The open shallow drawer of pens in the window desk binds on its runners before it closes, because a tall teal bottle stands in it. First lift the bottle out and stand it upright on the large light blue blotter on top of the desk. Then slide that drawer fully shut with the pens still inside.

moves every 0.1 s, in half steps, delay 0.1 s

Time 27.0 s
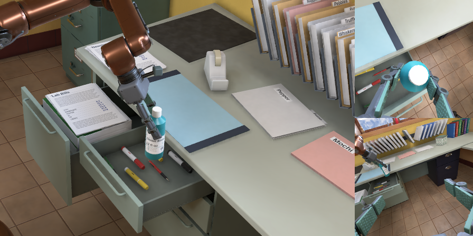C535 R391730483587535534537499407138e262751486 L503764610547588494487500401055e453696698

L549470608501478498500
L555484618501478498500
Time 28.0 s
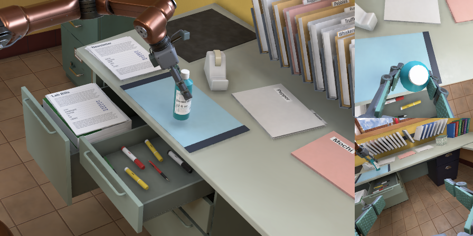C535 R391730483587535534536499407138e262751486 L525759656547588508517500401055e440718716

L516516538501496498500
hold
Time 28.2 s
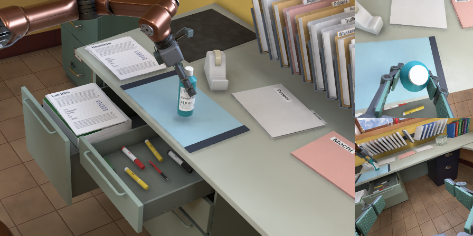C535 R391730483587535534536499407138e262751486 L528761662547588509519500402055e438720718

hold
hold
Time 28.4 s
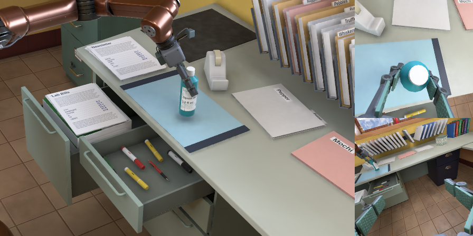C535 R391730483587535534536499407138e262751486 L529763664547588509520500402055e437721718

hold
hold
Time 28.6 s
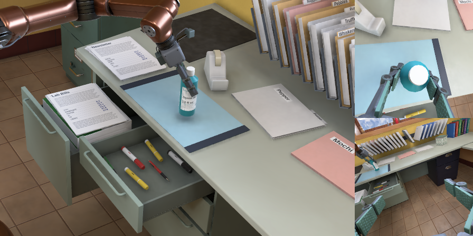C535 R391730483587535534536499407138e262751486 L529763664547588510520500402055e437721718

L498512499
L498526499
L498534499
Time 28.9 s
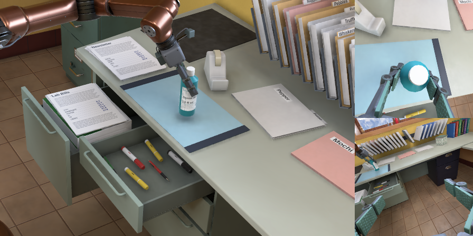C535 R391730483587535534536499407138e262751486 L529763664547588510520500402055e437721718

L500530500
L498522499
